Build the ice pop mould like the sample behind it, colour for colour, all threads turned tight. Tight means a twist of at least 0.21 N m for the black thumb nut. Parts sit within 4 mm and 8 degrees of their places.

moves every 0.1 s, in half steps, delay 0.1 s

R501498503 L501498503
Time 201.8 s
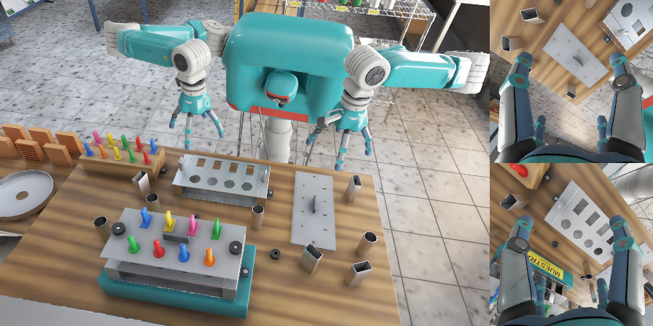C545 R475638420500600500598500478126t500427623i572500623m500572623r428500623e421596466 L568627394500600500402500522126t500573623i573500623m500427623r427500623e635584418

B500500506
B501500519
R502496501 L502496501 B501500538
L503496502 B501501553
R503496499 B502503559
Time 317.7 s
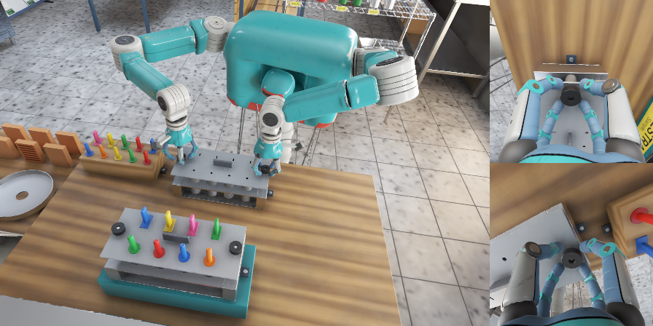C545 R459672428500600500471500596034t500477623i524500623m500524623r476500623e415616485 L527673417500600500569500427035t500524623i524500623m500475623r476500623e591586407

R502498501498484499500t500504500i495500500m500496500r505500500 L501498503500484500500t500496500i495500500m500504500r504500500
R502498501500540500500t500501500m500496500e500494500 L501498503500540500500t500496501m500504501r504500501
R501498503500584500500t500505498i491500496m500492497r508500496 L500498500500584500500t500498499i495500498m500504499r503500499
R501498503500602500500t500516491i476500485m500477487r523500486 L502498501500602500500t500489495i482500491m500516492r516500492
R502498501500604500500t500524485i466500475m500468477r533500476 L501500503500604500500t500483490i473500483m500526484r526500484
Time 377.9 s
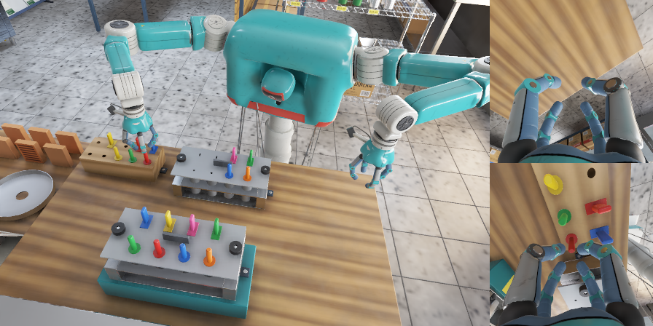C545 R429666433500600500593500536028t500479623i521500623m500520623r479500623e407611501 L596656397500600500504500600043t500528623i528500623m500472623r471500623e662590424

R502510501500500500500e499498497
R502522501t500502500i498500500m500498500r502500500
R502530501t500505498i494500498m500493498r506500498
R503532499t500504500i498500500m500497500r503500500
R502528501t500505500i491500500m500496500r504500500
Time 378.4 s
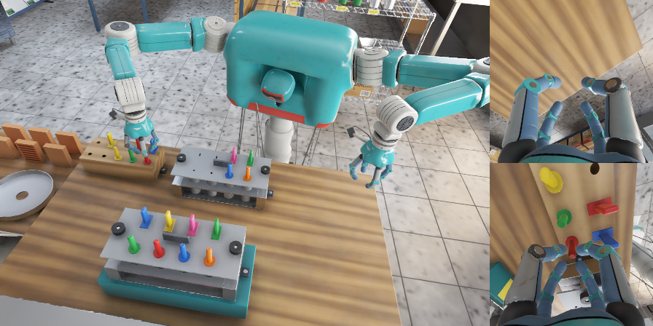C545 R430672432500600500593500536021t500482623i518500622m500517622r482500622e407612501 L596656397500600500504500600043t500528623i528500623m500472623r471500623e662591424

R502516501i498500501m500497501r503500501
R502506501t500505500i496500500m500496500r504500500
Rt500504500i496500500m500495500r504500500
Rr505500500
Rt500510495i486500493m500485492r515500493
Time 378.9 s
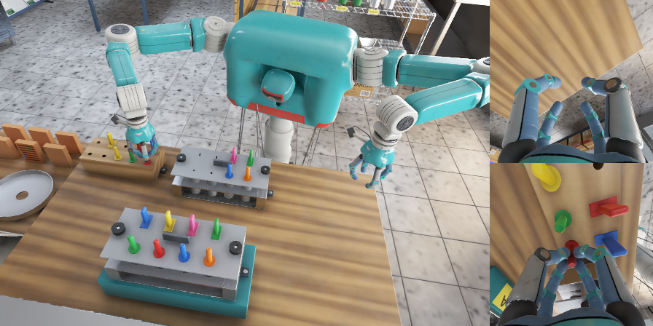C545 R430675432500600500593500536011t500488623i513500623m500513623r487500623e407615500 L596656397500600500504500600043t500528623i528500623m500472623r471500623e662591424

Rt500517489i476500484m500476483r524500484
Rt500514491i481500487m500480486r518500487
Rt500510494i485500491m500485491r513500492
hold
R501492503t500510494i484500490m500484490r514500492
